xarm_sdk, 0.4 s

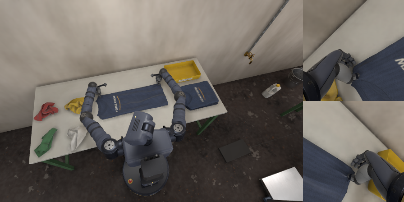R 714 -306 833, -29 -1 -96, 96 2 -29, 29, tips 15 24 125, 21 68 126, 4 69 125, -13 69 122, -28 69 109. L 705 299 832, -29 -1 -96, -96 -1 29, 31, tips 15 -24 125, 21 -70 126, 4 -70 126, -13 -69 122, -28 -71 109. Base. Camera -212 84 2170, 47 -17 -87, -26 -96 5
right.set_servo_cartesian([713.5, -306.0, 833.5, -163.4, 0.2, 91.1])
right.set_gripper_position(259)
right.move_thumb(15.1, 24.3, 124.8)
right.move_index(20.9, 68.2, 125.5)
right.move_middle(4.0, 68.8, 125.5)
right.move_ring(-12.6, 68.7, 121.6)
right.move_little(-27.8, 69.5, 109.4)
left.set_servo_cartesian([705.1, 298.8, 832.1, 163.3, -0.1, -89.3])
left.set_gripper_position(273)
left.move_thumb(15.0, -23.7, 124.7)
left.move_index(20.8, -69.6, 125.9)
left.move_middle(3.9, -69.6, 125.6)
left.move_ring(-12.7, -68.6, 121.6)
left.move_little(-27.6, -71.2, 109.5)
base.move(0.0, 0.0, 0.0)

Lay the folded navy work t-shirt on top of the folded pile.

right.set_servo_cartesian([714.5, -306.3, 834.4, -163.4, 0.2, 91.1])
right.set_gripper_position(321)
right.move_thumb(14.8, 20.4, 124.5)
right.move_index(21.0, 72.9, 125.3)
right.move_middle(3.9, 72.6, 125.6)
right.move_ring(-12.6, 73.6, 121.6)
right.move_little(-27.7, 74.5, 109.3)
left.set_servo_cartesian([705.4, 298.7, 833.7, 163.3, -0.1, -89.3])
left.set_gripper_position(321)
left.move_thumb(15.0, -20.4, 124.3)
left.move_index(21.2, -72.7, 125.4)
left.move_middle(4.0, -73.4, 125.1)
left.move_ring(-12.3, -73.2, 122.0)
left.move_little(-27.7, -74.4, 109.3)
